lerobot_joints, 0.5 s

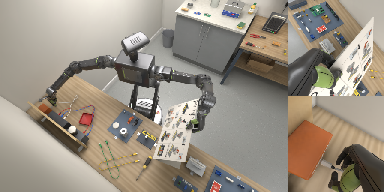R joints 56 72 -68 52 65 -64 97, 440 -704 59, 29 19 -94, -25 -93 -26, 9, tips 18 30 106, 18 64 108, 6 44 75, -10 40 66, -21 39 59. L joints 4 95 27 86 -80 93 -105, 414 502 404, 22 -66 -72, -49 -71 50, 0, tips 22 -46 121, 23 -59 124, 6 -52 122, -10 -43 56, -22 -42 51. Torso joints 439. Base. Camera 823 412 1364, -48 -22 -85, -33 94 -5
{"right_j1.pos": 56.0, "right_j2.pos": 72.3, "right_j3.pos": -67.8, "right_j4.pos": 52.5, "right_j5.pos": 65.3, "right_j6.pos": -63.6, "right_j7.pos": 97.3, "right_grip.pos": 10, "right_thumb_x.pos": 17.7, "right_thumb_y.pos": 29.7, "right_thumb_z.pos": 106.0, "right_index_x.pos": 17.9, "right_index_y.pos": 64.2, "right_index_z.pos": 108.2, "right_middle_x.pos": 6.0, "right_middle_y.pos": 43.6, "right_middle_z.pos": 74.8, "right_ring_x.pos": -10.1, "right_ring_y.pos": 40.2, "right_ring_z.pos": 66.5, "right_little_x.pos": -21.4, "right_little_y.pos": 39.2, "right_little_z.pos": 59.3, "left_j1.pos": 3.9, "left_j2.pos": 95.4, "left_j3.pos": 27.0, "left_j4.pos": 86.5, "left_j5.pos": -79.6, "left_j6.pos": 92.7, "left_j7.pos": -104.9, "left_grip.pos": 0, "left_thumb_x.pos": 21.6, "left_thumb_y.pos": -45.6, "left_thumb_z.pos": 120.7, "left_index_x.pos": 22.5, "left_index_y.pos": -58.8, "left_index_z.pos": 124.0, "left_middle_x.pos": 6.1, "left_middle_y.pos": -51.9, "left_middle_z.pos": 121.8, "left_ring_x.pos": -10.1, "left_ring_y.pos": -43.3, "left_ring_z.pos": 56.0, "left_little_x.pos": -22.0, "left_little_y.pos": -41.9, "left_little_z.pos": 51.1, "t1.pos": 439.2, "forward.pos": 0.0, "left.pos": 0.0, "turn_left.pos": 0.0}

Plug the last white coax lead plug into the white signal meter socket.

{"right_j1.pos": 56.1, "right_j2.pos": 72.5, "right_j3.pos": -67.8, "right_j4.pos": 53.0, "right_j5.pos": 65.2, "right_j6.pos": -63.9, "right_j7.pos": 97.6, "right_grip.pos": 0, "right_thumb_x.pos": 17.7, "right_thumb_y.pos": 35.1, "right_thumb_z.pos": 106.8, "right_index_x.pos": 19.1, "right_index_y.pos": 54.7, "right_index_z.pos": 108.2, "right_middle_x.pos": 6.0, "right_middle_y.pos": 43.8, "right_middle_z.pos": 74.7, "right_ring_x.pos": -10.2, "right_ring_y.pos": 40.5, "right_ring_z.pos": 65.9, "right_little_x.pos": -21.1, "right_little_y.pos": 39.1, "right_little_z.pos": 59.3, "left_j1.pos": 3.9, "left_j2.pos": 95.5, "left_j3.pos": 27.0, "left_j4.pos": 86.2, "left_j5.pos": -79.3, "left_j6.pos": 92.7, "left_j7.pos": -104.9, "left_grip.pos": 0, "left_thumb_x.pos": 18.2, "left_thumb_y.pos": -86.1, "left_thumb_z.pos": 87.3, "left_index_x.pos": 18.9, "left_index_y.pos": -33.0, "left_index_z.pos": 110.1, "left_middle_x.pos": 4.0, "left_middle_y.pos": -34.3, "left_middle_z.pos": 110.0, "left_ring_x.pos": -10.1, "left_ring_y.pos": -43.9, "left_ring_z.pos": 56.4, "left_little_x.pos": -21.4, "left_little_y.pos": -41.1, "left_little_z.pos": 51.8, "t1.pos": 439.3, "forward.pos": 0.1, "left.pos": 0.0, "turn_left.pos": 0.0}
